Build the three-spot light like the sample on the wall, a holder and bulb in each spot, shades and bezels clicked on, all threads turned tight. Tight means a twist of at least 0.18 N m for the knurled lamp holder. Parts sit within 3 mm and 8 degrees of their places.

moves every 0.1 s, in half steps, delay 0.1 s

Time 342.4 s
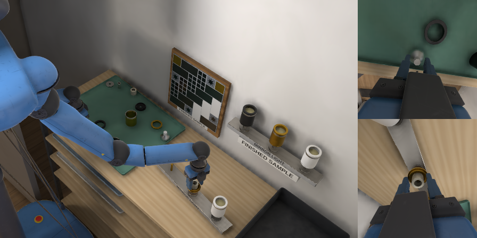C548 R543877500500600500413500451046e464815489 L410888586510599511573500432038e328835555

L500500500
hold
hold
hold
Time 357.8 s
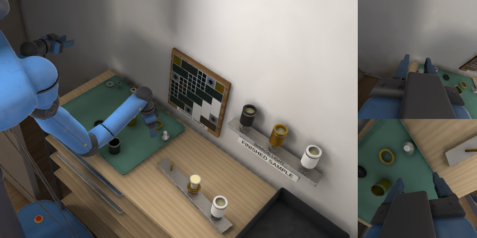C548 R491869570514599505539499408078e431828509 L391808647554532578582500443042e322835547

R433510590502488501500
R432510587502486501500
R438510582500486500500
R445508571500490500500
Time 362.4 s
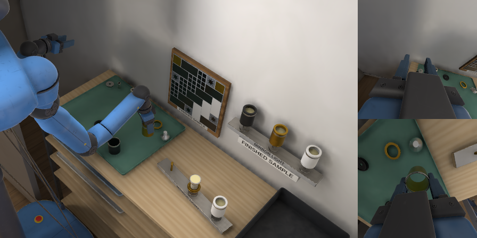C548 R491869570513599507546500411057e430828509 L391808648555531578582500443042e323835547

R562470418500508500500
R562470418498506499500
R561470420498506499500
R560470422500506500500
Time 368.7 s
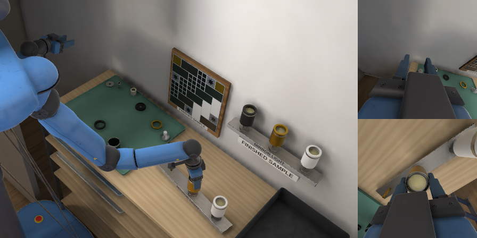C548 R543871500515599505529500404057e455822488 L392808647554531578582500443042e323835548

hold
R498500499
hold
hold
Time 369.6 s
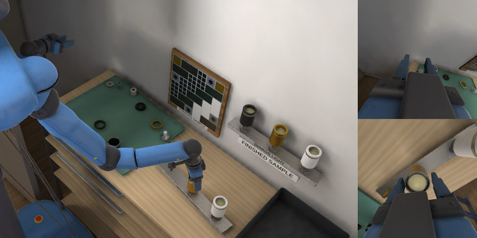C548 R543871500514599504530500404072e455821488 L392808647554532578582500443042e323835547

R498454503500498500500
R496444509500496500500
R488452526501494498500
R480470546503492499500
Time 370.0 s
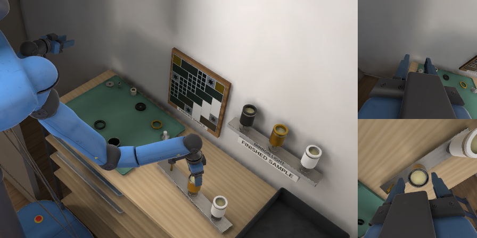C548 R543862501515599504531500405072e457821488 L392808647554531578582500443042e323835547

R469494570503490499500
R462510585502488497506
R459520593502486497500
R459524593502486497500
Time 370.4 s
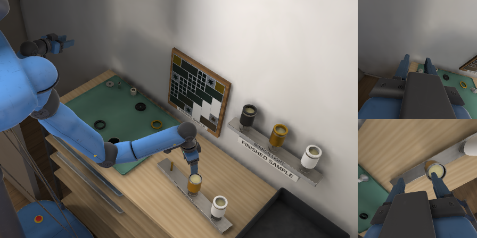C548 R537859515516598507538501407072e452823493 L392808647554531578582500443042e323835547

R459526593502486497500
R458526594502486497500
R458524594502486497500
R458526594504486498500
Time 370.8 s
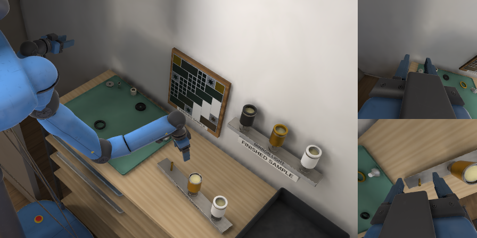C548 R528865536518598510548500412078e446825499 L391808647554531578582500443042e323835547

R459526593504486498500
R458526594502486497500
R458524594503486495500
R458524594505486496500
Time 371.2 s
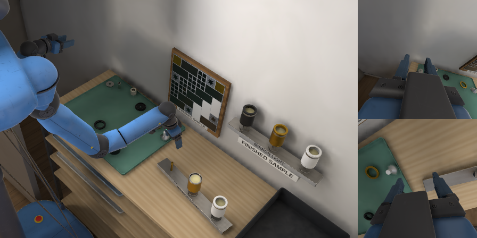C548 R519871557518597513557500418078e442825505 L391808647554532578582500443042e323835547

R458524594504486498500
R459524593502486497500
R458524594502486497500
R459524593504486498500
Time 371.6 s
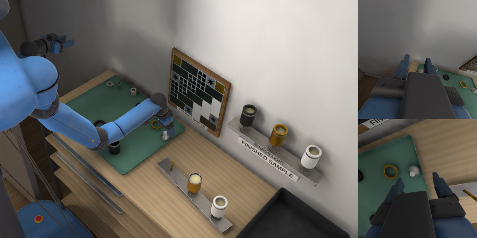C548 R510876578520597517565500424078e440823513 L391808647554531578582500443042e323835547

R463522583504488498500
R467520569502490497500
R476514551502492497500
R485506531
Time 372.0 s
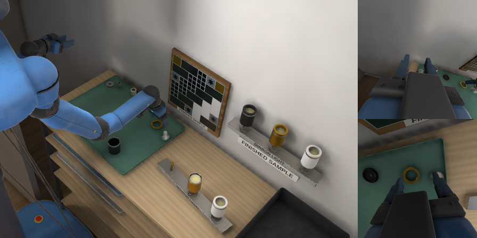C548 R502882597520596520572500430078e440819522 L391808648554532578582500443042e323835547

R494500513502498501500
R499500502
hold
hold
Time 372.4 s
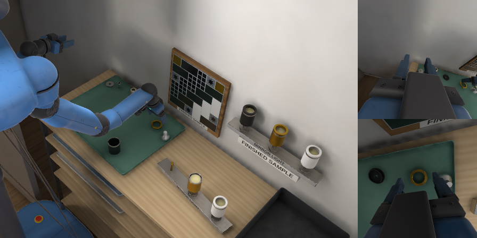C548 R500882601520596522573500432078e440818525 L391808648554531578582500443042e323835547

R500500500
hold
R500506500
R500518500
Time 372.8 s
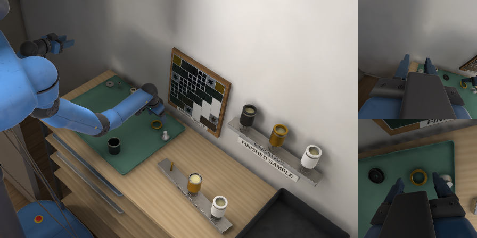C548 R500883601520596522573500432078e440818525 L391808648554532578582500443042e323835547

R502532501
R502542501
R500538500
R500528500
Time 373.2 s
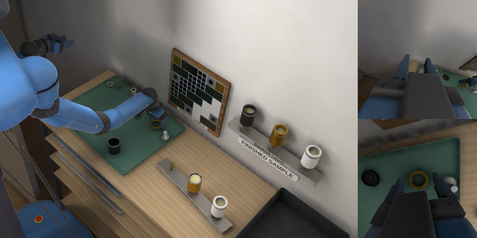C548 R500890601519596521573500432078e441816526 L391808647554531578582500443042e323835547

R500516500
hold
hold
hold
hold
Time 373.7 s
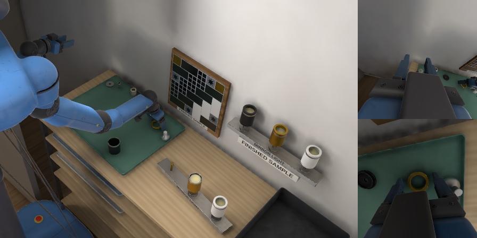C548 R500893601520596522573500432078e442815527 L391808647554531578582500443042e323835547

R500500500500500500466
hold
hold
hold
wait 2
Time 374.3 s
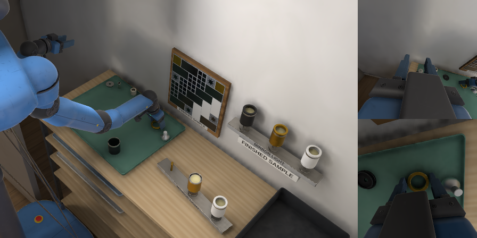C548 R500893601520596522573500432057e442815527 L391808648554532578582500443042e323835547

hold
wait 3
R499486497
R500470496
R508448484500502500500
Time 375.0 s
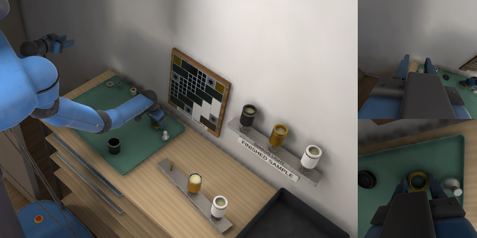C548 R500892601520596522573500432056e442816527 L392808648554532578582500443042e323835547

R514432466500506500500
R525432442500506500500
R535442423498506499500
R542454408498508499500
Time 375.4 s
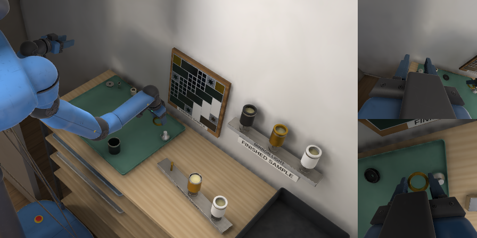C548 R503879594521596521571500430056e440820520 L391808648555532578582500443042e323835547

R544464405500508500500
R545472403500506500500
R545474403499506502500
R547476402499508502500
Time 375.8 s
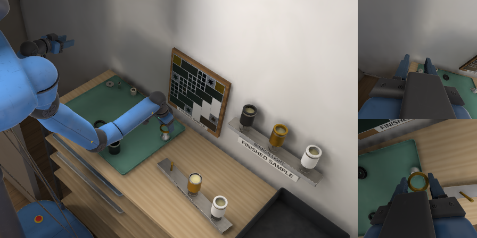C548 R513871573522595520568500426056e440825510 L392808647555531578582500443042e323835547

R545476400498508499500
R544476402498508499500
R545476403500506500500
R547476402500506500500
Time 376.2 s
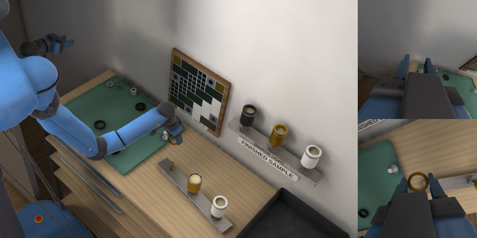C548 R522865552523596519563500423056e441826502 L392808647555531578582500443042e323835547

R544474402498508499500
R544474402498508499500
R545476403500506500500
R545476403500506500500
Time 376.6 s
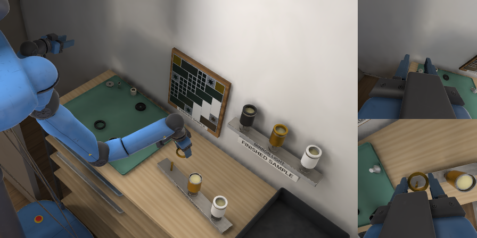C548 R532860530524596518559500419056e445826495 L392808647555531578582500443042e323835547

R545476403500508500500
R541480410499508502500
R535488423497506501500
R524502449498504499500
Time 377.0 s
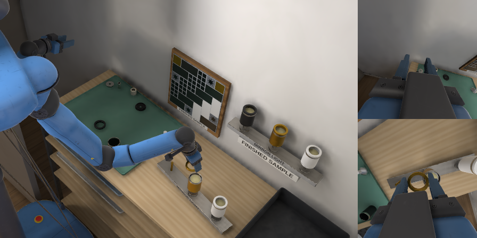C548 R542855509524596517555501416056e452823488 L392808647555531578582500443042e323835547

R512512474
R504508491
hold
hold
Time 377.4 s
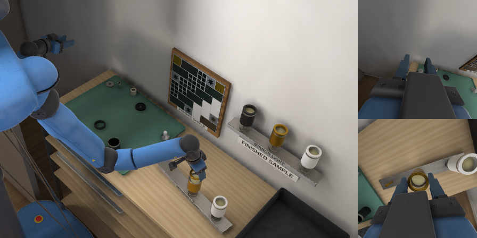C548 R545856501524596516554500416056e454822486 L392808647554531578582500443042e323835547

hold
R497506501
R497512501
R499516502
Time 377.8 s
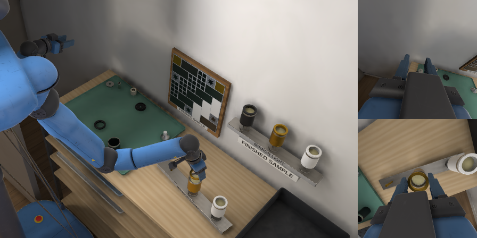C548 R545857501525596516553500416056e454822486 L392808647554531578582500443042e323835547

R499514502
R498512499
R500510500
R500508500
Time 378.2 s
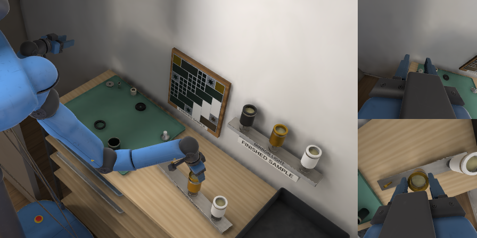C548 R545860501524596516554500416056e453823486 L392808647554532578582500443042e323835547

R500508500
R500508500
R500506500
hold
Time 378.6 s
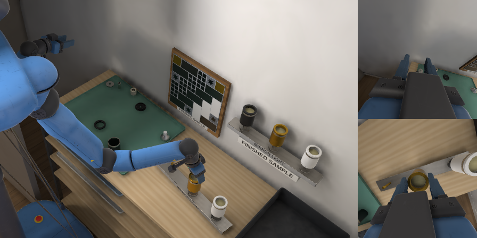C548 R545862501525596516553500415056e453823486 L392808647554531578582500443042e323835547

hold
R500508500
R500516500
R498524499
R498532499
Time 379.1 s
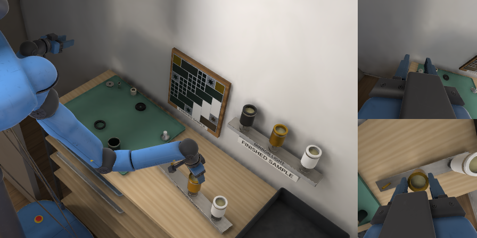C548 R545862501525595516553500416056e453823486 L391808647555531578582500443042e323835547

R500532500
hold
hold
hold
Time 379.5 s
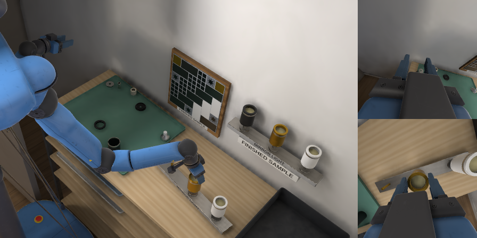C548 R545863501526595516553499415055e452823486 L390808647555531578582500443042e322835547

R497522501
R497514501
R497506501
R497498501
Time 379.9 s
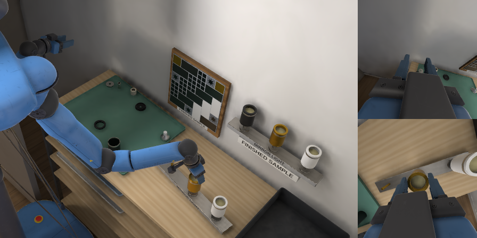C548 R545863501526595516553499415055e452823486 L391808647555531578582500443042e322835547

R497496501
hold
hold
R497498501502500501517
R497500501
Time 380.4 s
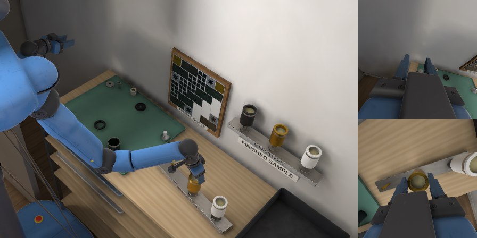C548 R545863501525596515553499415055e452824486 L392808647554531578582500443042e323835548

hold
hold
R500500500
hold
hold
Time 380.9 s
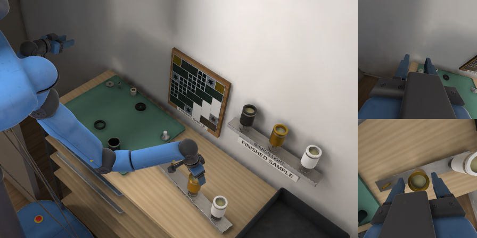C548 R545863501525596516553500415072e452823486 L391808647554531578582500443042e323835547

hold
R500488500 L503504502499502502500
R499474502502500497500 L509508504498506506500
R494458506506502487500 L516516508498514511500
R486448510510506480500 L524522511496520514500
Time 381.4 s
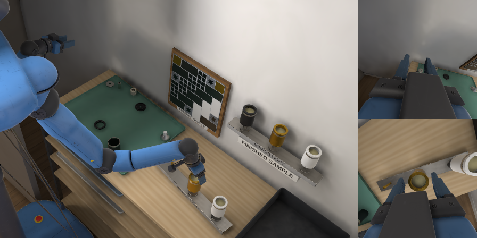C548 R545860502526595516553500415072e452823486 L393809648555533576581501441042e323835549

R475438517513508473500 L531528515495524518500
R464432522515508469500 L534532517494528520500
R458432525516508468500 L532532516493528522500
R456432529517508466500 L532532516495528523500
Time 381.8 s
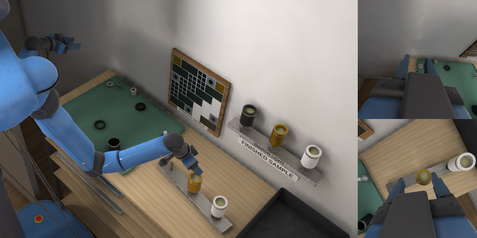C548 R540847505544587523548498413072e441829485 L399815651563543565568509427042e329835557

R454432527517508466500 L534532514495530523500
R455432526516508468500 L534532514493530522500
R455432526517508466500 L532532516494528520500
R455430526517506466500 L531534515494528520518
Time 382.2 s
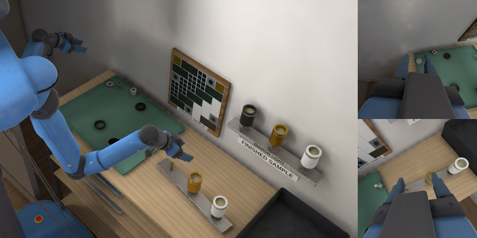C548 R530832511566569528542497409072e424834484 L407822654567557548548516414042e335834568

R453430525517506466500 L532532513495528523500
R454432523516508468500 L531530515495528523500
R460440522514508471500 L531532515493530522500
R466448519512506474500 L531532515493530522500
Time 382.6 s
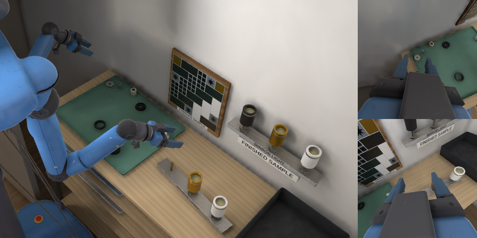C548 R520817516583547531536498407072e408835482 L414829658565569531526518405053e342830580

R477464514509504482500 L531530515496528521500
R486478507506502490500 L531530515496528521500
R494490501503500495500 L529532514495528523500
L528530516495528523500
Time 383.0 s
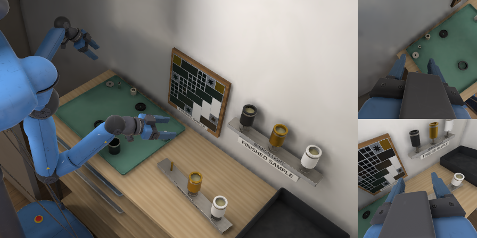C548 R514808519589532531533500405072e400835479 L421837661558580514501517401060e349825591

L527530517493528522500
L527530517494528520500
R499500502 L528530516496528521500
L525528516496528521500
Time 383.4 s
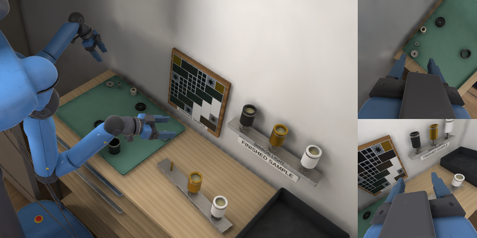C548 R514808519590532531533500406072e399835479 L427844665545589499477510403060e358816602

R500500500 L524526515494526520500
L520522513496520517500
L513516509500514512500
L507510504500510507500
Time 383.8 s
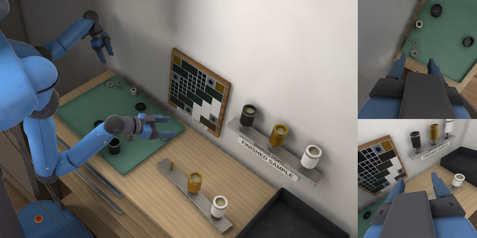C548 R514808520590532531533500406072e399835479 L432850668530595488458502409060e368803611

hold
L502498501499500502500
L500500500
L500500500500500500500
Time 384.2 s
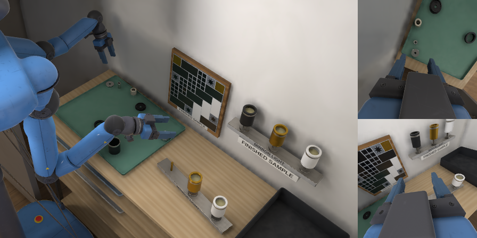C548 R514808519590532531533500406072e399835479 L433851669526596486454500411060e370799613

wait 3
R500500500
hold
hold
R501502498
R501508498e498508499 L500506500e500508500
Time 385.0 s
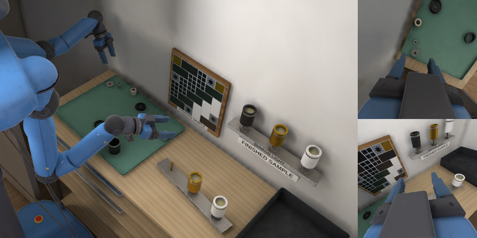C548 R514808520590532531533500406072e399835479 L433851669526596486454500411060e370799613

R498520499e500520500 L500520500e500522500
R498532499e500534500 L498534499e500536500
R500544500e498540499 L500544500e498542499
R502554501e492542497 L500554500e500544500
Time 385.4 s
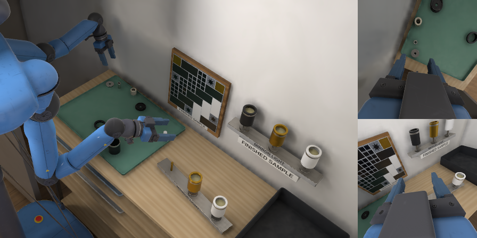C548 R514813519589532531533500406072e399839479 L433855668526596486454500411060e370803612

R500548500e497542498 L500548500e500542500
R500542500e498542499 L500542500e500542500
R500540500e500540500 L500538500e500542500
R500540500e500540500 L498538499e500542500
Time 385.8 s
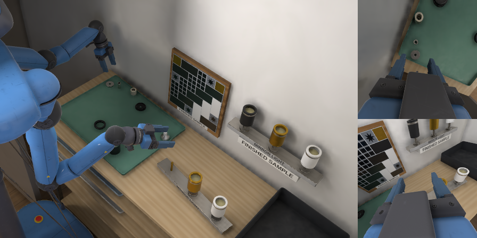C548 R514824519590532531533500406072e398848479 L433866669526596486454500411060e370813612

R498538499e500540500 L500540500e500542500
R500538500e500542500 L500542500e500542500
R500540500e500542500 L500540500e500542500
R500540500e500540500 L500538500e500542500
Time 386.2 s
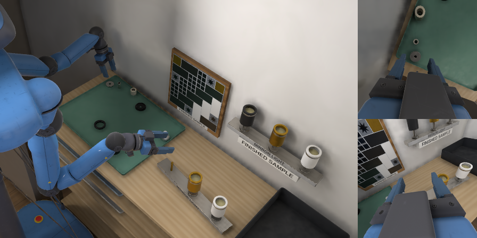C548 R514833519590532531533500406072e398857479 L433875669526596486454500411060e370822612

R500534500e503540502 L500534500e500542500
R500522500e509538504 L500522500e500536500
hold
hold
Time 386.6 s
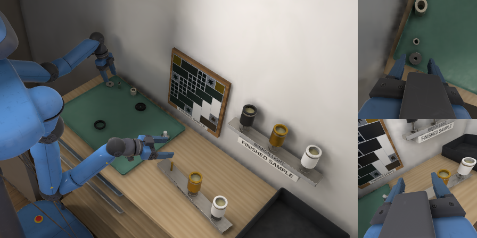C548 R514840519590532531533500406072e399866479 L433883669526596486454500411060e370831612

hold
hold
hold
L500516500
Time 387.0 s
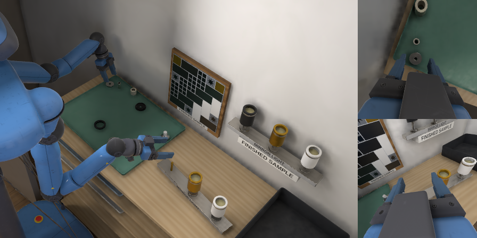C548 R514840519590532531533500406072e400867479 L433882669526596486454500411060e370831613

L499532502
L499544502
L499550502
L500540500
